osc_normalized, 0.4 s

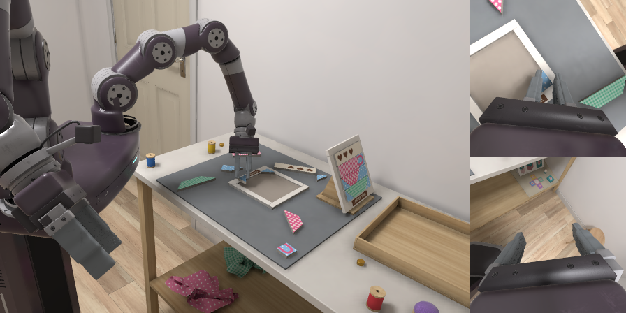R 286 -382 1096, 67 -12 -73, 31 -85 42, 94. L 412 311 851, 6 -55 -83, -99 -11 1, 24. Base. Camera 486 -745 1432, -9 90 -44, 99 12 5

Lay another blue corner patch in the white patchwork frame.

[0.000, 0.000, 0.000, 0.000, 0.000, 0.000, -1.00, -0.010, 0.003, -0.083, 0.006, -0.008, -0.002, 0.61, 0.000, 0.000, 0.000]
